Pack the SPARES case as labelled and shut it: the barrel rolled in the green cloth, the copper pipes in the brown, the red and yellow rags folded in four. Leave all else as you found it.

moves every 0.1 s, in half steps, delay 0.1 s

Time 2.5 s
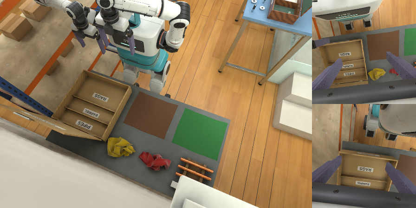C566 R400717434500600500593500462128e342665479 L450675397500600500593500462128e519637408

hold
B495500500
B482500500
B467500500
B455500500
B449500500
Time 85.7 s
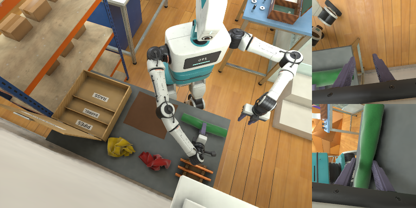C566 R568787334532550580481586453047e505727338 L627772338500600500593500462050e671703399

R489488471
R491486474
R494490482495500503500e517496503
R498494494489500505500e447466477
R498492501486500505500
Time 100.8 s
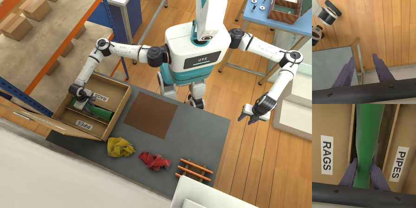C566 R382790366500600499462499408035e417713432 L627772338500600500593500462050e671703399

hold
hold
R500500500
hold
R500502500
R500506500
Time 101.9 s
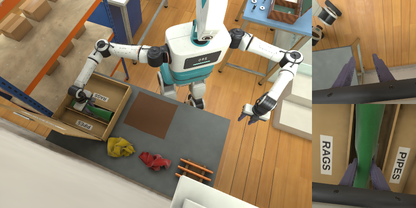C566 R382791365500600500462500407035e416712431 L627772338500600500593500462050e671703399

hold
hold
R500500500
hold
R500502500500500500517
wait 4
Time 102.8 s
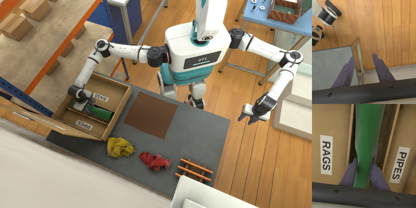C566 R382791365500600500462500408041e416712431 L627772338500600500593500462050e671703399

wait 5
R500498500
R500486500
R500470500
R499462498
R499462498
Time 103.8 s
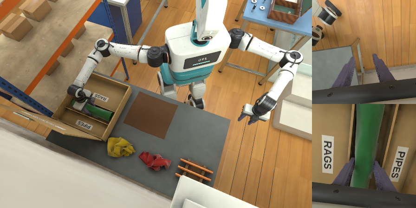C566 R381788365500600500462500407052e416711432 L627772338500600500593500462050e671703399

R499464498
R502462499500498500500
R510460507502492499500e504496512
R520456515502486499500e504500519
R524454517500482500500
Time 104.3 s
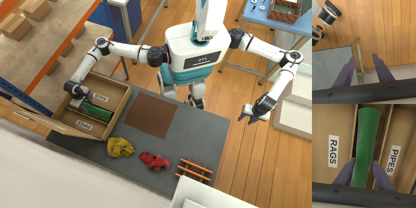C566 R382777366500600500464500407052e417709433 L627772338500600500593500462050e671703399

R526456519500480500500
R532464524502478499500
R538474529502474499500
R542478532500470500500
R542478532500468500500e516504540
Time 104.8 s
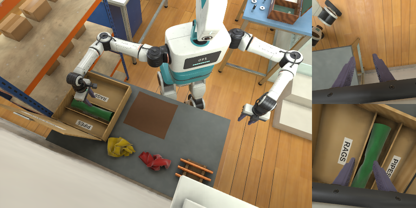C566 R390767372500600500484500401052e419707441 L627772338500600500593500462050e671703399

R540478533502470499500e515506536 Le500498500
R539480531500472497500
R527486520500482497500
hold
hold
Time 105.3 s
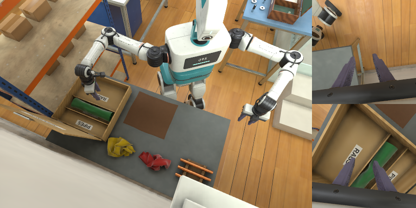C566 R401761380500600500510500400052e424708450 L627772338500600500593500462050e671702399

hold
hold
R502500499
R500500497500498500500 L499500498 B500500498
R500500497 B500500497
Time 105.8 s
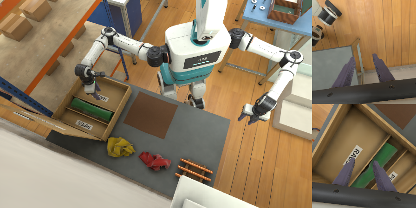C566 R401761380500600500510500401052e424708450 L627772338500600500593500462050e671702399

R502500496 L496500498500502500500 B500500496
R503500493 L495500496 B500500494
R503500490500498500500 L495500496 B499500493
R504500488 L496500498 B499500492
R507500485500498500500 L496500498 B499500491
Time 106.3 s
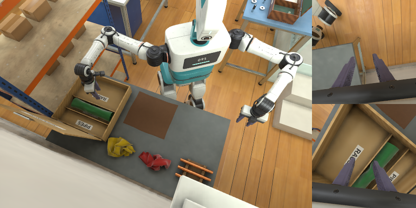C566 R400761381500600500510500400052e423707451 L624772336500600500591500459050e669702396

R509500481500496500500 L495500496500502500500 B500500490
R508500480500496500500 B500500488
R508500477500496500500 L498500497 B499500487
R510500476500496500500 L495500496 B499500486
R510500473500494500500 L496500498500502500500 B499500485
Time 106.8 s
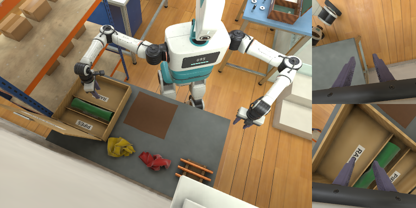C566 R400761382500600500509500400052e421707453 L618772332500600500589500454050e667702390

R512500469500494500500e488506476 L498500497 B499500484
R514500468500494500500 L498500497 B499500484
R515500465500494500500 L496500498 B499500483
R515500465500494500500 L497500500 B499500481
R513500464500494500500 L496500498500502500500 B499500480
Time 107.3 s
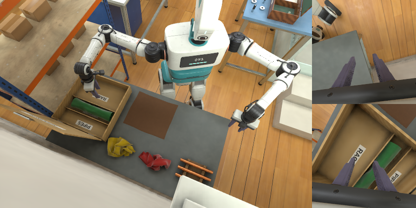C566 R399761383500600501508501400052e419707454 L610772328500600500586500448050e662703383

R517500461500492500500 L496500498 B499500480
R519500457500492500500 B499500479
R518500456498492501500 L497500500 B499500478
R518500456497492500500e485506462 L497500500 B499500478
R519500454499492498500e485508462 L497500500 B499500478
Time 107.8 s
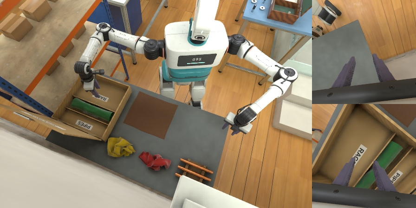C566 R399761384500600500507500400052e416706456 L599772323500600500581500441050e656703374

R518500453500490500500 B499500477
R520500452500490500500 L499502498 B499500476
R521500451500490500500 L499500498500502500500 B499500476
R520500449500490500500 L497500500 B499500476
R520500449500492500500 B498500476
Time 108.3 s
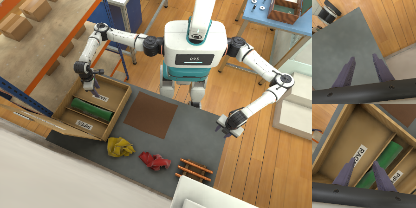C566 R399761385500600501507501400052e412706457 L588772319500600500574500433050e649703364

R520500449498492501500 B498500475
R520500449498490501500 B499500475
R522500448499490498500 B499500475
R522500445499490498500 B499500476
R522500445500490500500 B499500476
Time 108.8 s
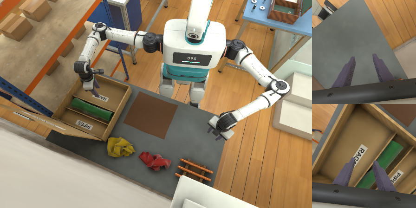C566 R398761385501600500506500400052e410707458 L576773317500600500568500426050e641703355

R522500448500490500500 B498500476
R520500449500490500500 B498500476
R520500449498490501500 B499500476
R520500449498490501500 B499500477
R520500449500490500500 L502500499 B499500477
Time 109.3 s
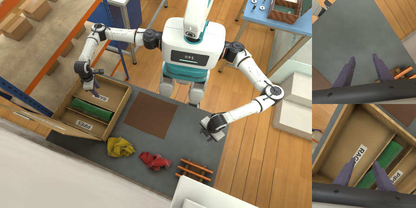C566 R399761385500600500507500400052e408708458 L564772315500600500561500420050e633703348

R521500451500490500500 B499500478
R521500451500492500500 L503500500 B499500478
R520500452500492500500 L503500500500498500500 B499500479
R518500453498490501500 L503500500 B499500480
R519500454498490501500 L503500500 B499500481
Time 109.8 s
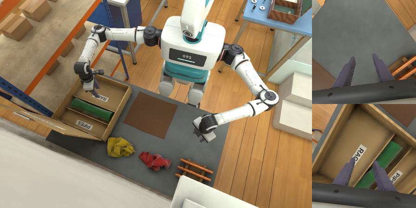C566 R399761384500600501507501400052e408709456 L554772315500600500554500416050e625703341

R519500457500492500500 L503500500 B499500481
R517500458500492500500e498496462 L503500500 B499500482
R515500460500492500500 L503500500 B499500483
R515500462500494500500 L504500499 B499500484
R516500464500494500500 L504502499500498500500 B499500485
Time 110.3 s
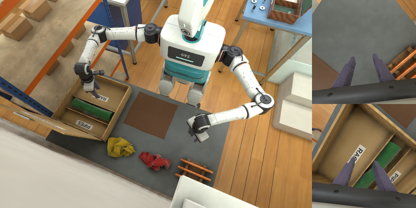C566 R399761383500600501509501400052e408709455 L546772315500600500548500413050e619702337

R515500465498494501500 L503500500 B499500486
R514500468498494501500 L503500500 B499500487
R514500471499494498500 L504500499 B499500488
R512500472500494500500 L506500501 B500500489
R510500473500494500500 L506500501500498500500 B500500491
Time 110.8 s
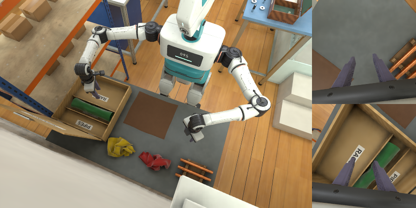C566 R400761382500600500509500400052e409710455 L541772315500600500545500411050e614702334

R510500476 L506500498 B500500492
R508500480500496500500 L506500498 B499500493
R506500484 L504500499 B499500494
R507500485500498500500 L503500500500498500500 B500500496
R506500488500498500500 L506500501 B500500497
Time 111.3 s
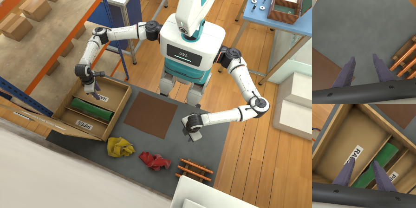C566 R400761380500600501510500400052e410710453 L539772316500600500543500410050e612702332

R505500489 L507500500
R503500493498498501500
R502500496 L503500500
R502500496 L503500500500498500500
hold
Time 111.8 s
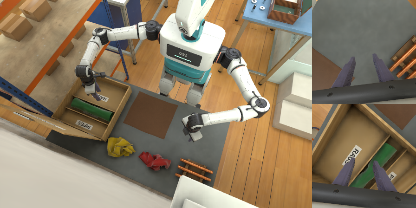C566 R401761379500600500511500401052e410710452 L540772316500600500544500410050e613702332

R500500500
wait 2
R501500502500498500497 L502500499500498500484
R515500511500490500497 L504500492500486500500
R528500522500482500500 L506500484498472501500
R533500526500478500500 L506502481498466501500
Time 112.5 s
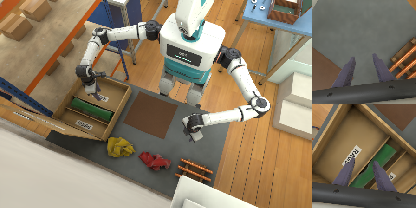C566 R403761379500600500514500401052e410710453 L540772315500600500548500412050e613702332

R536500526502476499500 L508502480500466503500
R536502526502476499500 L508502480501468502500
R535502525500476500500 L506502481500468500500
R533502526499476498500 L506500481498466501500
R533500526500478497500 L508500480498466501500
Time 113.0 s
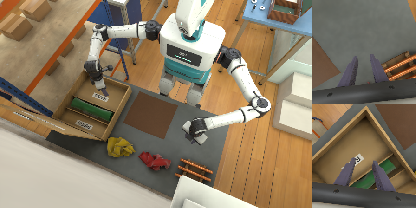C566 R412761386499600500536500407049e410710460 L542773310499600500573500432034e614703333

R536500526502478499500 L508500480498466501500
R536502526502476499500 L508502480498466501500
R533502526502476499500 L508502480498468501500
R533500526500478500500 L508500480498468501500
R533500526500478500500 L508500480498466501500
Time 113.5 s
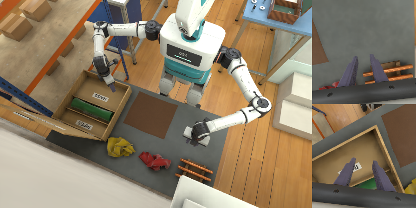C566 R422762393500600500556500417049e410710466 L544773304498600498591501459034e615703333

R535500525502476499500 L508502480500466503500
R535502525502476499500 L508502480500466503500
R534502527502478499500 L508500480500466500500e497496500
R534500527500478500500 L506500481500468500500e494492499
R533500526500476500500 L506500481498468501500
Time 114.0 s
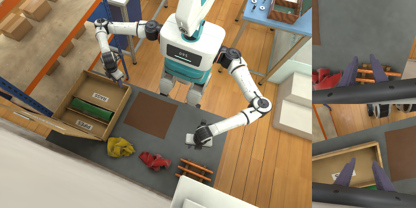C566 R431762400500600500573500431049e410710471 L546773299498600497600502491034e615704333

R535502525502476499500 L508502480498466501500
R535502525500478497500 L509502479498466501500
R533502526500478497500 L508502480498468501500
R534500527500476500500 L508500480498468501500
R536500526500476500500 L508502480500466503500
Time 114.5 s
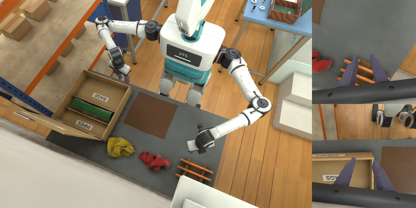C566 R440762407500600500586500449049e411710475 L548774293498600495597503522034e615703333

R531500522502480499500 L508504480500468503500
R518500514502488499500 L508506480500468503500
R506500505 L506506481500468503500
L506506481498468504500
L508504480498468504500
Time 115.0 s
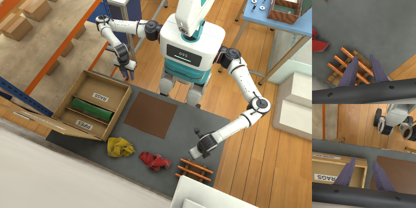C566 R447762412500600500593500462049e411710477 L550775288497600495586505551034e615704333

L508504480500468503500
L508504480500468503500
L508506480500468503500
L509506481500468503500
L507504483498468504500
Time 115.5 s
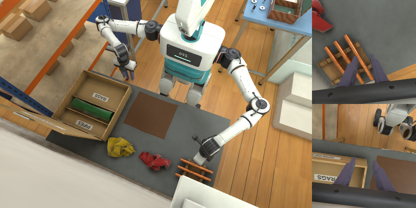C566 R447762412500600500592500462049e411710477 L552776282496600493566508575034e614705333

L508504480497468502500
L509504479498468501500
L506506481500470503500
L504502488500482503500
hold
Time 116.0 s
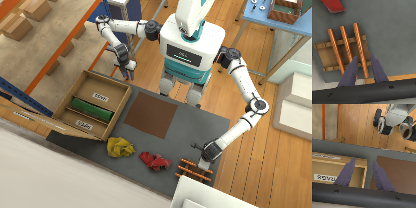C566 R447762412500600500592500462049e411710477 L554777277496600491540510591034e614706332

hold
L500500500
L500504500
L496518498
L492532496
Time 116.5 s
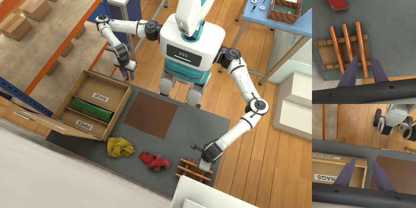C566 R447762412500600500592500462049e411710477 L554778276496599490538511592034e614706332

L489538495
L490538497
L493534497e488506496
L498530497e490506497
L499526496
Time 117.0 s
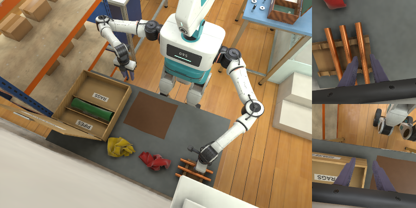C566 R447762412500600500592500462049e411709477 L552788275496599491538510592034e610710332

L500528497
L499516498
hold
hold
L500500500499500498466
hold
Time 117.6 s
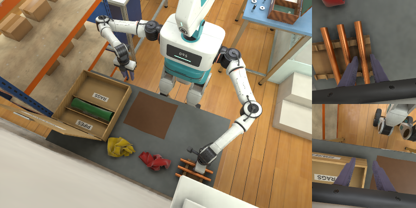C566 R447762412500600500592500462049e411710477 L552792275496599490538510592034e609712331

hold
hold
hold
hold
hold
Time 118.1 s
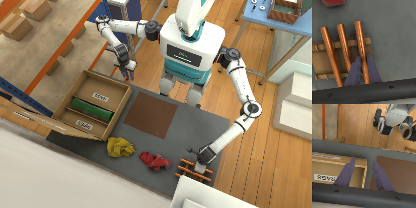C566 R447762412500600500592500462049e411710477 L552792274497599490538511592017e609712331

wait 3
L501492502
L501482502
L500476503
L501476504
L500470514
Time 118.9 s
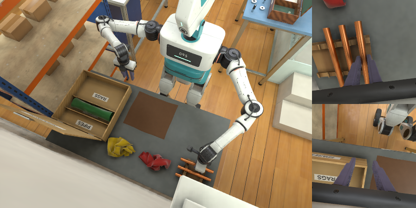C566 R447762412500600500592500462049e411710477 L552789275497599490538511592017e610710331

L496462525
L495458531
L490460534
L473476551503500500500
L451492569504500499500
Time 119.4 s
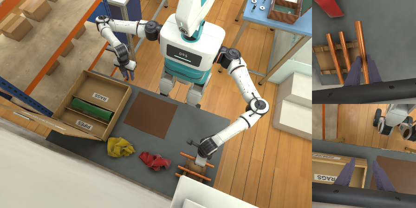C566 R447762412500600500592500462049e411710477 L550779283496599490538511592017e614706332

L443502579
L442504580504500499500
L443502579504500499500
L442502580504500499500
L442502580504500499500e461496493
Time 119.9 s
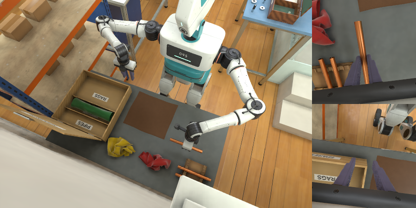C566 R447762412500600500592500462049e411710477 L535779305498600493538508592017e609705331

L443504579504500499500e457494494
L443504579504500499500e450494496
L443504579504500499500
L442500578504500499500
L443500579
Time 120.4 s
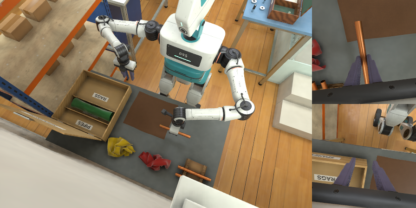C566 R447762412500600500592500462049e411710477 L519780327499600496538504593017e597704330

L443502579503500500500
L442502580504500499500
L442502580
L444504577503500500500
L453510565
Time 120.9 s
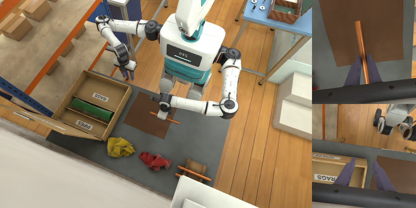C566 R447762412500600500592500462049e411709477 L504781349500600499538501593017e579705332

L459518553503500500500
L463522548
L463522548
L465520547
L466520546
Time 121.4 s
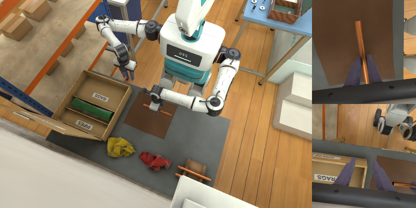C566 R447762412500600500592500462049e411709477 L493786364500600500537500593017e564708337

L474522533
L485522520
L490520514
L492520513
L496512508
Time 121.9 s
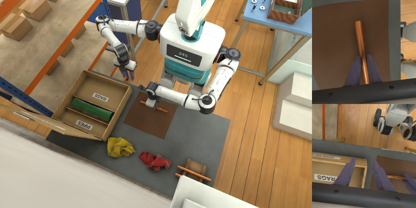C566 R447762412500600500592500462049e411709477 L488792371500600500538500593017e556712341

L498504501
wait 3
L500500500
L500502500
L500504500
L500504500
